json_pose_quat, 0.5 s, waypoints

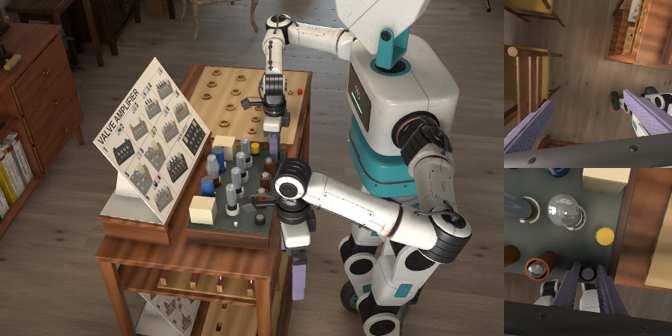R 347 -155 74, 1 0 -100, -29 -96 0, 28. L 399 441 248, 0 0 -100, 0 -100 0, 128. Base. Camera 546 1246 1233, -7 -76 -65, -99 12 -4
{"right": {"position": [0.347, -0.155, 0.074], "rotation": [0.001, 0.989, -0.149, 0.003], "gripper": 0.028}, "left": {"position": [0.399, 0.441, 0.248], "rotation": [0.001, 1.000, 0.001, 0.000], "gripper": 0.128}, "base": [0.000, 0.000, 0.000]}

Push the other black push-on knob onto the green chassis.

{"right": {"position": [0.348, -0.154, 0.074], "rotation": [0.000, 0.989, -0.151, 0.002], "gripper": 0.039}, "left": {"position": [0.400, 0.441, 0.248]}}
